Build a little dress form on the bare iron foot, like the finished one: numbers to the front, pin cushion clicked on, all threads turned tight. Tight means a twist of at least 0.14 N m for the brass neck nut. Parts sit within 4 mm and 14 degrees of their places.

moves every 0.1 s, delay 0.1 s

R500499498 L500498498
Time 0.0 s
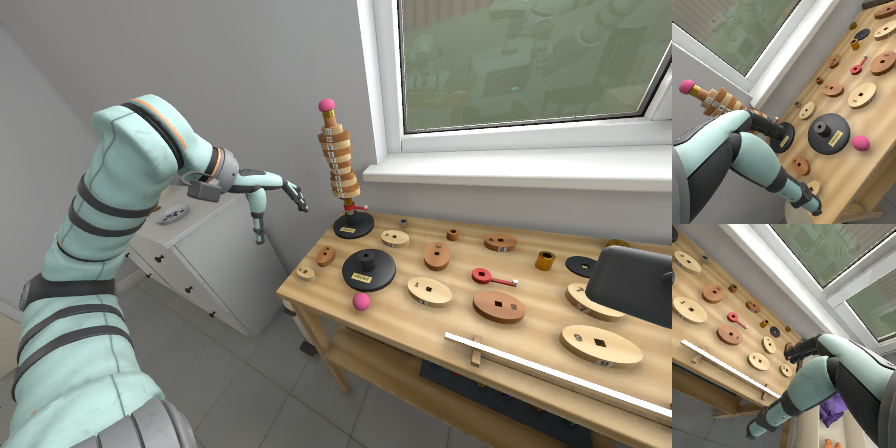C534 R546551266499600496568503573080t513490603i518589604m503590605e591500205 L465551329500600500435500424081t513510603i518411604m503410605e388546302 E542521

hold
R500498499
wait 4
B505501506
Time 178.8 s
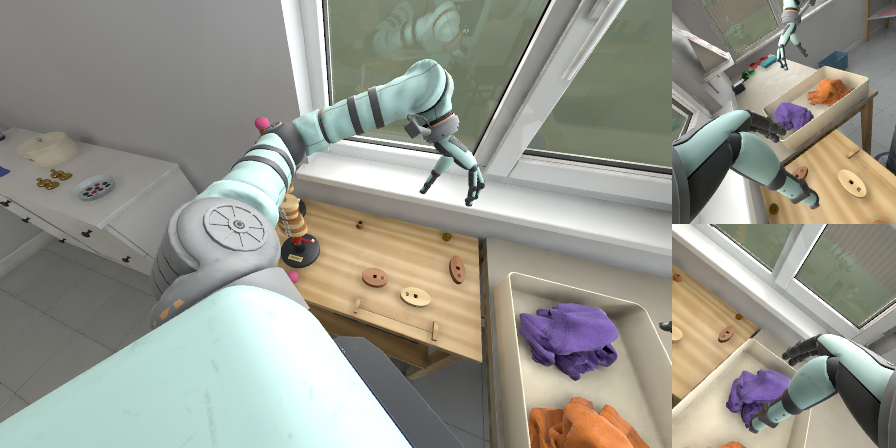C551 R616595261481598507535500594077t512495605i518584605m504584605e612561162 L554586332485595473411499545076t513505605i518416605m503416605e471566353 E551549

L493541469496528502500
L487543473497528503500
L482545478497528504500
L479546484498528504500e513523487
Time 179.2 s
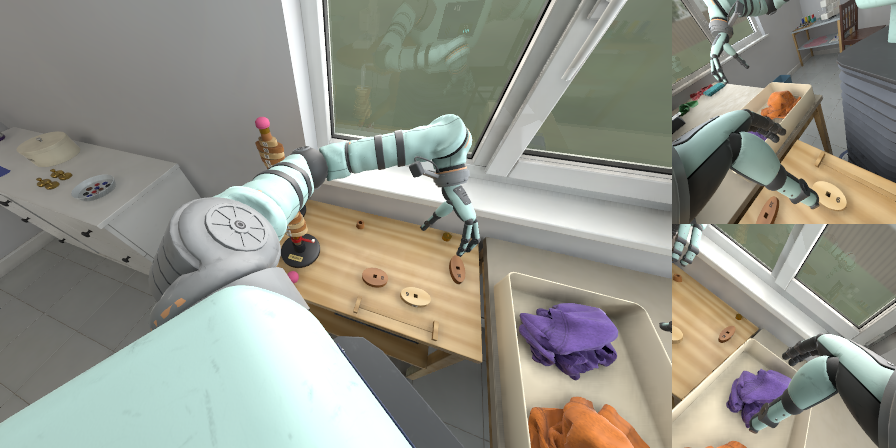C551 R616595261481598508535500594077t512495605i518584605m504584605e613561163 L552605318471593477438500578076t513505605i518416605m503416605e481577349 E551549

L476547491499528504500
L474549498499528504500
L472550506499528505500
L471550513500527505500
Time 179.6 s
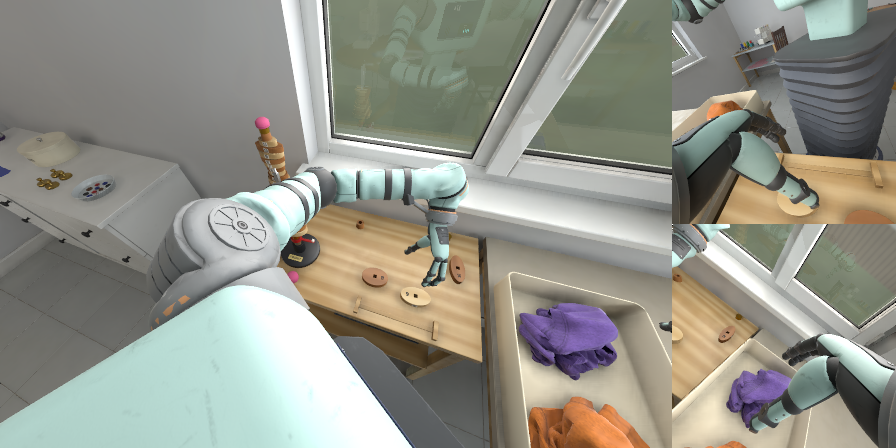C551 R616595261481598508535500594077t512495605i518584605m504584605e613561163 L542627315457590490477500597076t513505605i518416605m503416605e485586343 E551549

L472548518501525504500
L472546521501523503500
L475540521501519503500
L480530519502512502500
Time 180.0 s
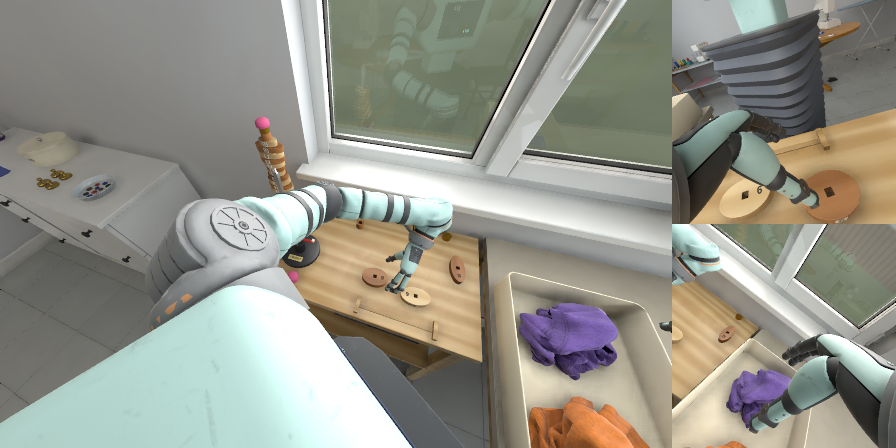C551 R616595261481598508535500594077t512495605i518584605m504584605e613561163 L529649323451587507515501599076t513505605i518416605m503416605e488593338 E551549

L487519513502506501500
L494507506501502500500
L498500501
hold
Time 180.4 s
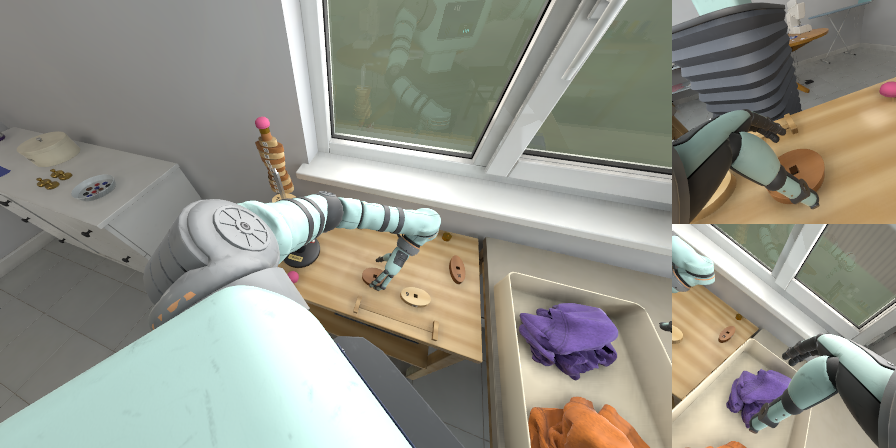C551 R616595261481598508535500594077t512495605i518584605m504584605e613561163 L524659329450586514527500596076t513505605i518416605m503416605e488596336 E551549

hold
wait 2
L500499500
L500499501
hold
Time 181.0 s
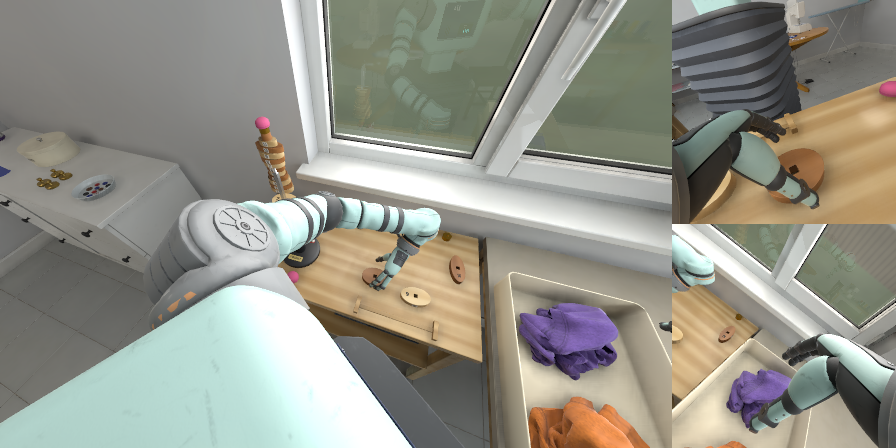C551 R616595261481598508535500594077t512495605i518584605m504584605e613561163 L524659329450586514527500596076t513505605i518416605m503416605e488596336 E551549

hold
hold
L498501499i500501500m500501500
L498504499t500494501i499504501m500503500
L499505499t500499500i500501500m500501500
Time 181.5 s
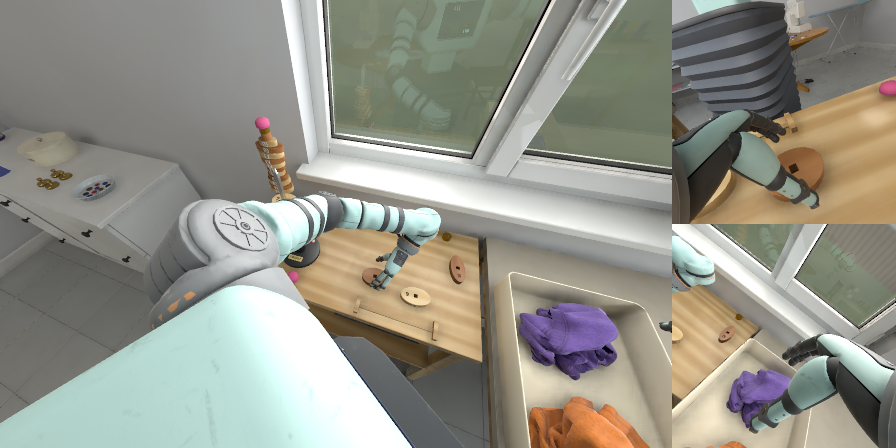C551 R616595261481598508535500594077t512495605i518584605m504584605e613561163 L524660329450586514527500596076t513505605i518417606m503417605e488597335 E551549

L499505499t500494501i500504501m500502500
L499508499t500502499i500500499
L499511500t500499500i500499500
L499509500t500494500i500503500m500504500
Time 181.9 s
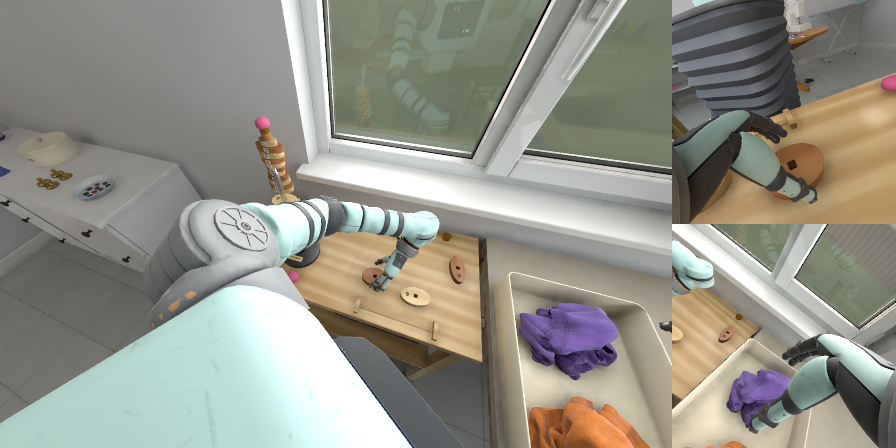C551 R616595261481598508535500594077t512495605i518584605m504584605e613561163 L524663329450586514527500596069t513501605i518420606m503419605e489598334 E551549

L499505500t500498499i500503499m500503500
Lt500498499i500503499
Lt500500499i500499500m500502500
Lt500501500i499500500m500501500
